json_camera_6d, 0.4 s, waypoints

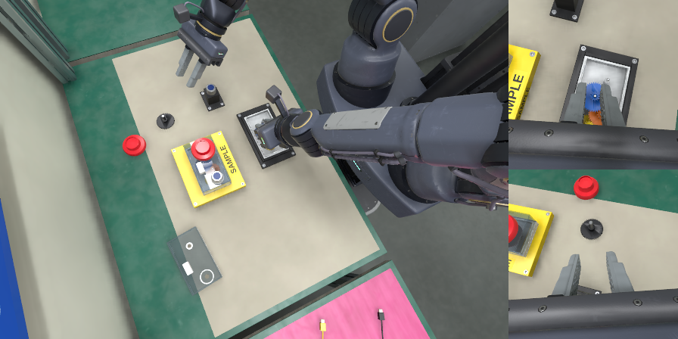R -171 -233 667, -53 64 55, -68 -71 18, 32. L 25 -115 693, -39 -22 90, 82 -52 23, 17. Camera 687, 7 -30 -95
{"right": {"position": [-0.171, -0.233, 0.667], "rotation": [-0.506, 0.280, -0.816, -0.678, -0.714, 0.176], "gripper": 0.032}, "left": {"position": [0.025, -0.115, 0.693], "rotation": [-0.416, -0.827, -0.379, 0.824, -0.519, 0.228], "gripper": 0.017}}

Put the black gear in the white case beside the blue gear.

{"right": {"position": [-0.232, -0.172, 0.680], "rotation": [-0.390, 0.432, -0.813, -0.830, -0.548, 0.107], "gripper": 0.032}, "left": {"position": [-0.016, -0.034, 0.639], "rotation": [-0.393, -0.828, -0.399, 0.833, -0.504, 0.227], "gripper": 0.046}}
